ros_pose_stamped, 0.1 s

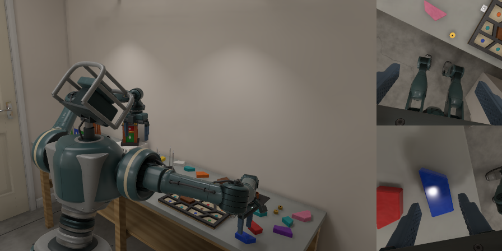R 356 -519 48, -1 0 -100, -96 29 1, 54. L 410 76 335, 0 0 -100, 0 -100 0, 110. Base. Camera -685 -741 764, 87 42 -26, 45 -89 4
right_pose: {position: {x: 0.3563, y: -0.5191, z: 0.0483}, orientation: {x: 0.595, y: -0.804, z: -0.003, w: 0.001}}
right_gripper: {position: 0.0543}
left_pose: {position: {x: 0.4097, y: 0.0759, z: 0.3348}, orientation: {x: 1.000, y: 0.001, z: 0.000, w: 0.000}}
left_gripper: {position: 0.1100}
base: {forward: 0.0000, left: 0.0000, turn_left: 0.000}

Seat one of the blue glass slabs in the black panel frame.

right_pose: {position: {x: 0.3565, y: -0.5205, z: 0.0366}, orientation: {x: 0.592, y: -0.806, z: -0.003, w: 0.001}}
